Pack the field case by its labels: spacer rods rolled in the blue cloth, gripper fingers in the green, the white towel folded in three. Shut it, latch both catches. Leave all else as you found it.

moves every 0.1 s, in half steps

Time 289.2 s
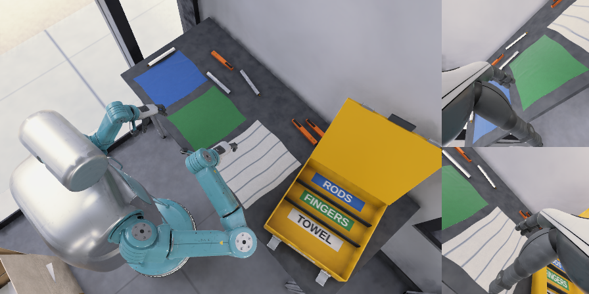C567 R486776358500600500571500570096t515488623i521606624m504606625e500747276 L414787405500600500429500430096t515512623i521394624m504394625e349792377

hold
R500506500e498512500 L500506500
R500518500e494540506 L502518500e504518494
R500534500e491566510 L502536502498500502500e511536489
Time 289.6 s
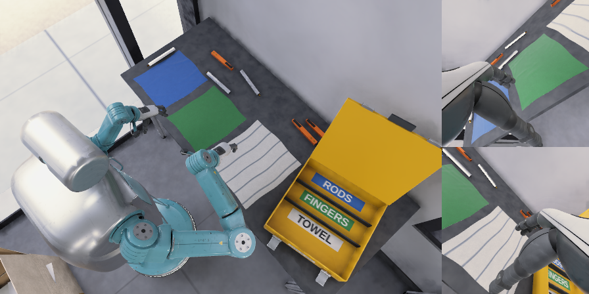C567 R486778358500600500571500570096t515488623i521606624m504606625e499751277 L414789405500600500429500430096t515512623i521394624m504394625e349793377

R502548502e489576509 L502554504e507546490
R502556502e490580507 L504566504498500504500e494548492
R500550500e492570508 L502560502498500504500e496544498
R500542500500500500500e494564508 L502554500498500502500e498542500
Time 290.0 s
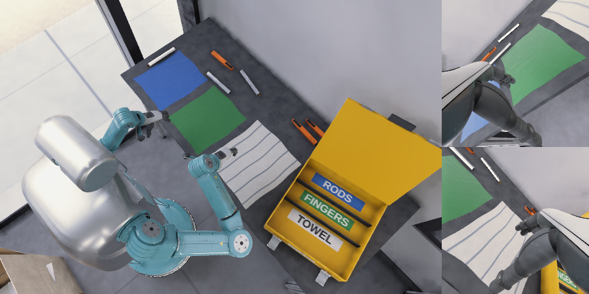C567 R486790358500600500571500570096t515488623i521606624m504606625e497767278 L415803406497600498429497430096t515512623i521394624m504394625e349803375

R500540500e495562510 L502552500498500502500e500542500
R500542500e495562510 L502552502496500502500e502542502
R500540500e495562512 L502552502496500504500e504542502
R498536500e493564514 L502548502e506542502
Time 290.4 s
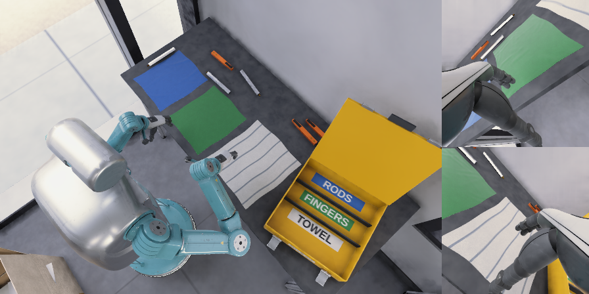C567 R486798358500600500571500570096t515488623i521606624m504606625e496781280 L415813406496600496429494430096t515512623i521394624m504394625e349813375

R498526500e495562520 L502536502498500502500e512542507
Re493544518 L502518500e512526509
L500504500e506508504
hold
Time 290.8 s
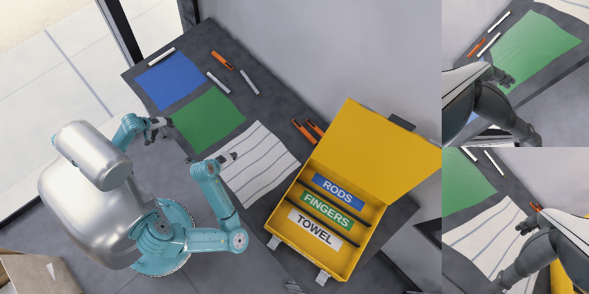C567 R486800358500600500571500570096t515488623i521606624m504606625e495790283 L415818406495600495429493430096t515512623i521394624m504394625e351819377

R500502498
hold
R500502500
B503504501
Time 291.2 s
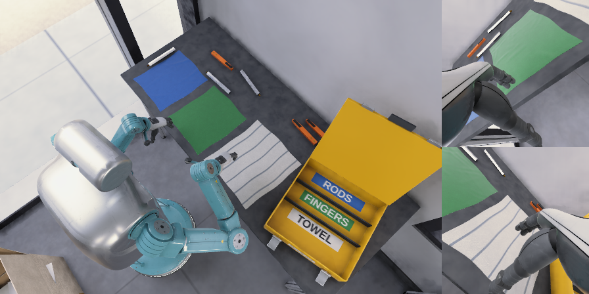C567 R486801358500600500571500570096t515488623i521606624m504606625e495790283 L415818406495600495429493430096t515512623i521394624m504394625e351818376

B507513502
B513523504
B519532506
B523539508
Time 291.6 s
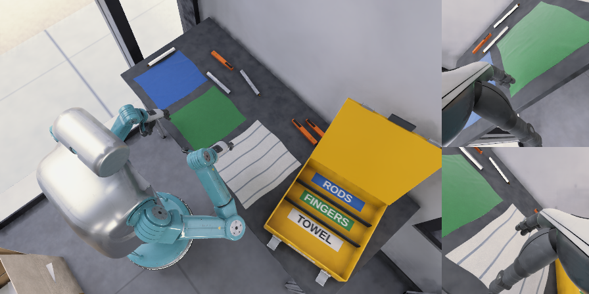C567 R483801369500600500570500571096t515488623i521606624m504606625e492790295 L411818416495600495430493429096t515512623i521394624m504394625e348818386

B526545509
B529550509
B532554510
B533556511
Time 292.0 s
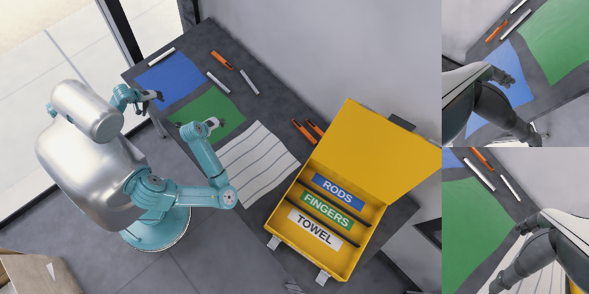C567 R473801401500600500568500574096t515488623i521606624m504606625e486790323 L400818446495600495433493427096t515512623i521394624m504394625e339818410

B532555511
B530553510
B529549509
B526544508
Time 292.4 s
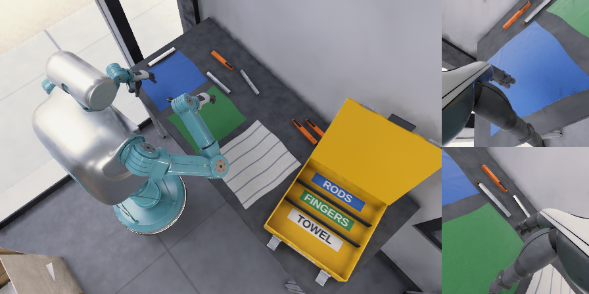C567 R463801430500600500565500576096t515488623i521606624m504606625e479790353 L389818473495600494435493425096t515512623i521394624m504394625e329818436

B522538507
B517530506
B513522504
B507512502
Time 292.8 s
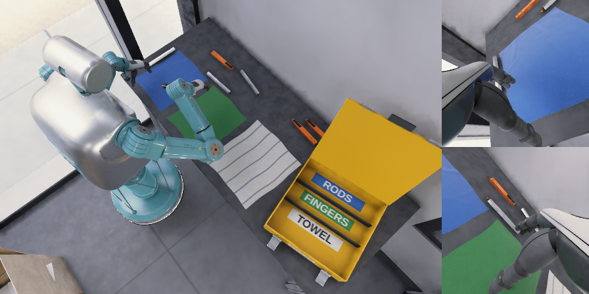C567 R458801445500600500564500577096t515488623i521606624m504606625e474790371 L382818487495600494436492424096t515512623i521394624m504394625e322818451

hold
hold
hold
hold
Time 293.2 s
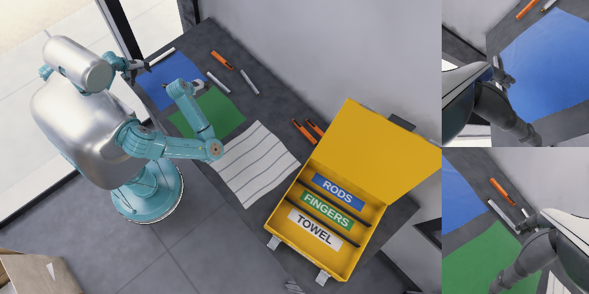C567 R458801445500600500564500577096t515488623i521606624m504606625e473790371 L383818486495600494436493424096t515512623i521394624m504394625e322818451

hold
hold
R506502508t500501501i500499501m500498500 L504498506500494500500t500499500i500501500m500502500e503498510
R509504519500502500500t500507501i500493501m500493500 L507494514500486500500t500493501i500507501m500507500e509496521
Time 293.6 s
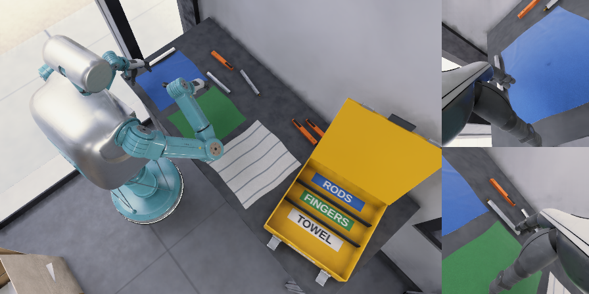C567 R458801446500600500564500577096t515488623i521605624m504606625e473790372 L383818487495600494437493422096t515512623i521395624m504394625e322818452

R514506527500504500500t500511501i500488501m500488500 L511492523502480500500t500489501i500512501m500512500e514494531
R520506533500504500500t500514501i500486501m500488500 L514490529502474500500t500485501i500514501m500512500e520494533
R522506539500504500500t500513500i500488500m500488500 L516490533502472498500t500487500i500512500m500512500e540496508
R522506539t500512500i500489500m500488500 L516488533502472498500t500488500i500511500m500512500e559500479
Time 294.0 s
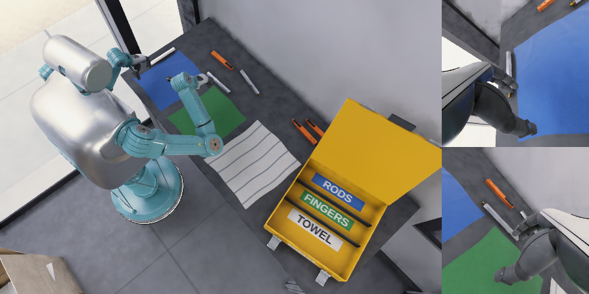C567 R463802454499600499567501575069t515505624i521588626m504590625e473789376 L386816494497600495455494411069t515495624i521412626m504410625e327817457

R522508537502504500500t500513500i500490500m500488500 L514488531502472500500t500487500i500511500m500512500e564498474
R522508539502504500500t500513500i500489500m500488500 L514488531502470500500t500487500i500512500m500512500e557492483
R522508539500504498500t500501500i500497500m500496500 L516490531504470500500t500499500i500503500m500504500e549490493
R522506539500504498500t500507499i500495499m500498499 L516488533504472500500t500493499i500504499m500502499e544490501
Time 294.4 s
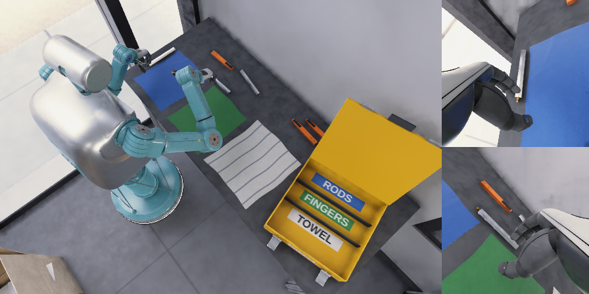C567 R468804462500600499569501573049t515515624i521578626m504579625e472788382 L390813501498600496475495403048t515485624i521422626m504421625e340816453

R522506537502504500500t500499500i500497500m500498500 L516488533502472500500t500501500i500503500m500502500e542488504
R522508537502504500500t500503500i500495500m500495500 L516490531502472498500t500497500i500504500m500505500e538486506
R520510533t500503500 L514494531502472498500t500497500i500503500
R516512531500502500500t500507499i500496499m500499499 L514498533504470500500t500494500i500504500m500501500
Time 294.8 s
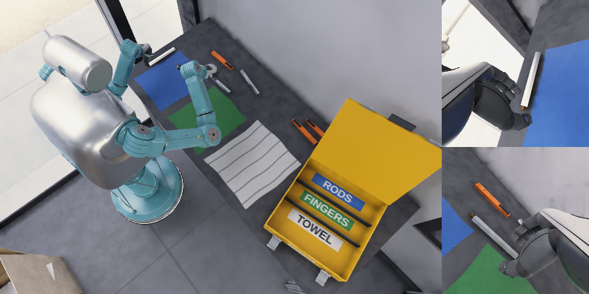C567 R472806470500600500570501571040t515519624i521573625m504575625e471787387 L393811508500600496496496400040t515481624i521426625m504426625e349813455

R514514527t501517497i500489498m500496499 L514504531502470500500t501483497i500511498m500504499e521488517
R513516523502502498500t500500501i500499500m500499500 L514508529502472500500t500499500i500501500m500501500e517488521
R513518521502504498500t500505500i500497500m500496500 L512510531502472500500t500504500i500497500e515488521
R513518519t499492501i500506501m500501501 L512510531502472500500t499508501e517486519
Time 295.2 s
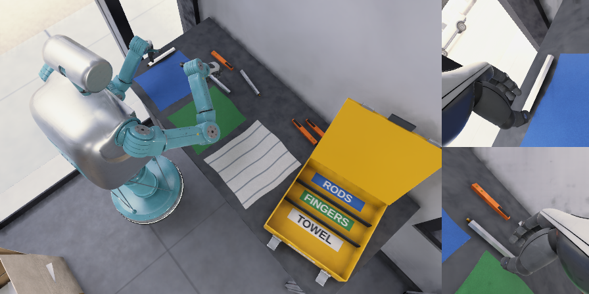C567 R475809474500600500572500570031t515525624i521569625m504573625e470787390 L396813514500600497516497401032t516476624i521430625m504427625e353810459

R511518519500502500500 L512510533502472500500e519484519
R511518519 L514510531502472500500e521484519
R511518519 L514512531502472500500e521482519
R511518521500502500500i500501500 L512512531502470500500e521480519
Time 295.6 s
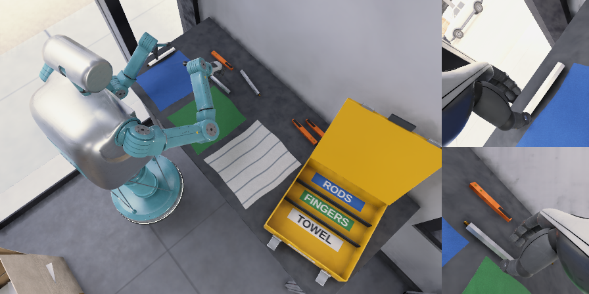C567 R478814479500600500573500569038t515521624i521573625m504574625e469787392 L399815522500600499539499408037t515479624i521427625m504427625e358806463

R511516521 L512510531502472500500e523478519
R511516519502502500500 L514510531502472500500e523478519
R511516517 L512508527502474500500e521478521
R509514515 L511508523502478500500e517480519
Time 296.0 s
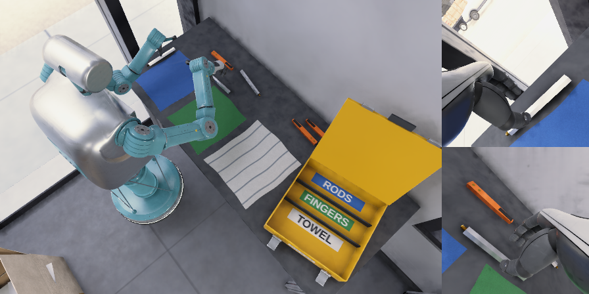C567 R480817483500600500573500568038t515520624i521573625m504574625e467787395 L402818528500600500557500418037t515479624i521427625m504427625e363801467

R507510512 L507506518502484500500e511484515
R504506508500502500500 L505504512500490500500
R502504504 L502502506500494500500
hold
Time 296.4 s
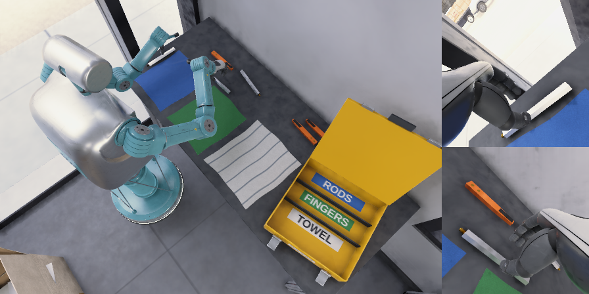C567 R481818485500600500574500567038t515520624i521573625m504574625e466787396 L402818530500600500563500422037t515479624i521427625m504427625e365798470

hold
hold
R500506498 L500506500
R500512498 L500512500e492504506
R502518498 L502518500e488506507
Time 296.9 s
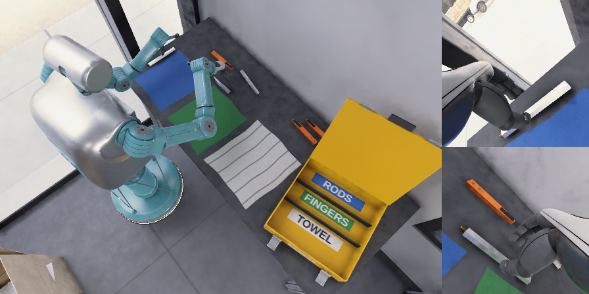C567 R481820484500600500574500567038t515520624i521573625m504574625e466787396 L403820530499600500563500422037t515479624i521427625m504427625e364799470

R502522500 L500522500500500498500e488508503
R500526498 L500526498e488508501
R498526498500498498500 L500526498e486506503
R500524498 L500522498e488506503
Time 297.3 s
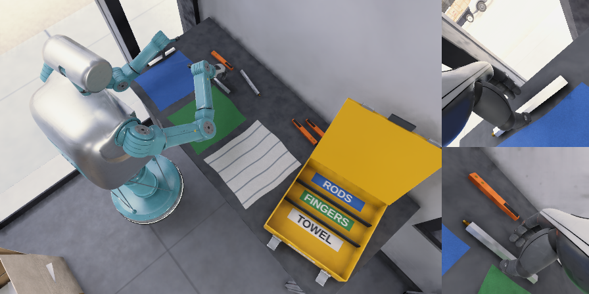C567 R481826484500600500573500568038t515520624i521573625m504574625e465789395 L403825530500600500563500422037t515479624i521427625m504427625e361800471

R502518500500500500500 L502518498e490504503
R502514500 L502514500e492504506
R500510500 L500510500e492502508
L500506500
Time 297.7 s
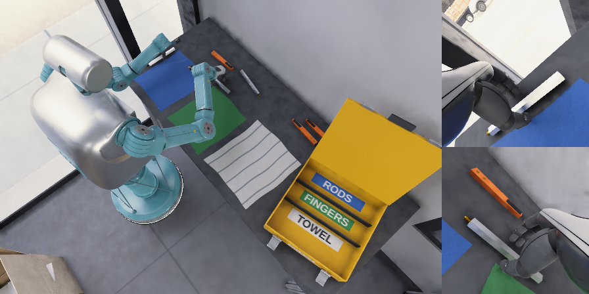C567 R481828484500600500574500568038t515520624i521573625m504574625e465790394 L403828529500600500563500422037t515479624i521427625m504427625e359801472

hold
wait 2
R500502500
L500502500e494500506
R500504500 L500504500e491500510
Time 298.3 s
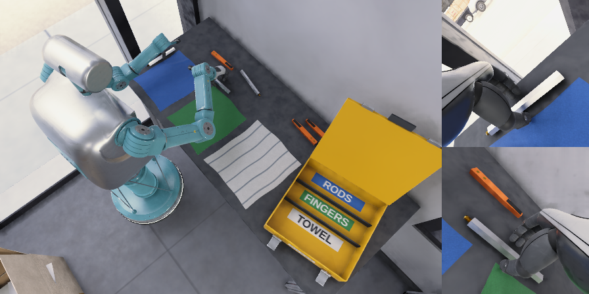C567 R481829484500600500574500568038t515520624i521573625m504574625e465790394 L403829529500600500563500422037t515479624i521427625m504427625e359801473

R498504500 Le491498510
R498504500 L500502500
R500504500 L500504500e493498510
Le491500512
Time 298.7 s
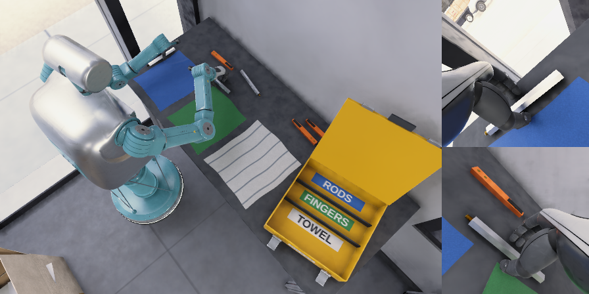C567 R481830484500600500574500568038t515520624i521573625m504574625e464791394 L403829530500600500563500422037t515479624i521427625m504427625e357801474

R500504500 L498504500
R500504500
L500504500e496498506
R500504500
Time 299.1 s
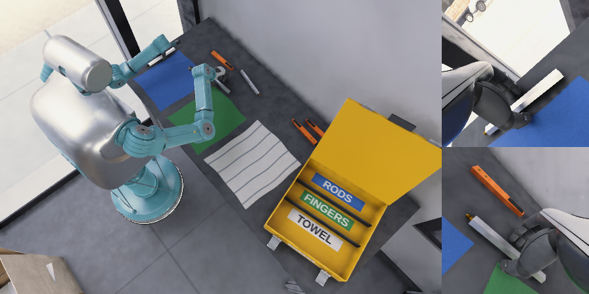C567 R481830484500600500574500568038t515520624i521573625m504574625e464791394 L403830529500600500563500422037t515479624i521427625m504427625e356801476

L500504500
R500500500t501500501 L500500500
hold
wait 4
R500500500t501502500i500499500m500499500 L500500498t500499500m500501500
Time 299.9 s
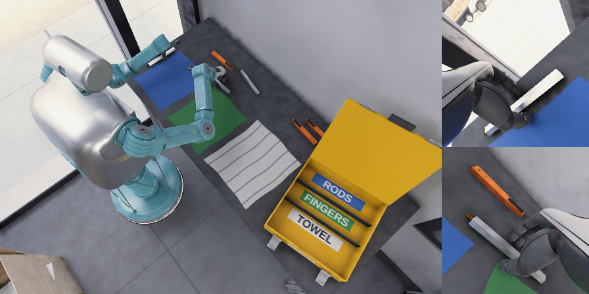C567 R481830484500600500574500568038t515520625i521573625m504574625e464791394 L403830529500600500563500422038t515480624i521427625m504427625e356801476

R500498500t500506500i500495500m500495500 L500500498500500502500t500495500i500504500m500505500
hold
Rt500506500i500495500m500495500 Li500504500m500505500
Rt500506500i500495500m500495500 Lt500497500i500504500m500505500
